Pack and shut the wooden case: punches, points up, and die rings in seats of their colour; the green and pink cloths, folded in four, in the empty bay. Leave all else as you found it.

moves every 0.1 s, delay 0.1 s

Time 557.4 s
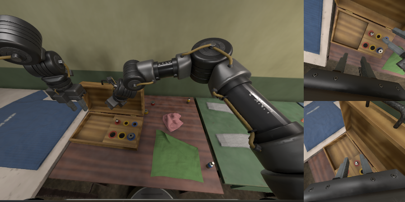C545 R443601349445577532550500586033e543529325 L415592326500600500600500500040e371504286 E500545

R537466514499500499500
R544474516499499498500
R549481519
R552489519499500498500
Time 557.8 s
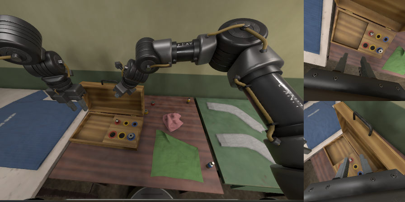C545 R459588355446578531550500587033e559522324 L415592326500600500600500500040e371504286 E500545

R554494520e545494497
R555497521498500498500
R555500520498500498500
R555500520
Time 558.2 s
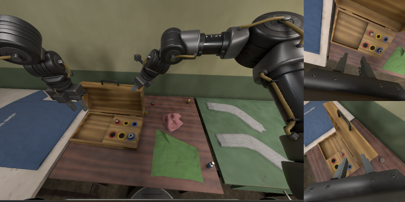C545 R480586363448580530550500587040e577521323 L415592326500600500600500500040e371504286 E500545

R555501520499500498500
R555501521499500498500
R554501521499500498500
R555500521499500498500
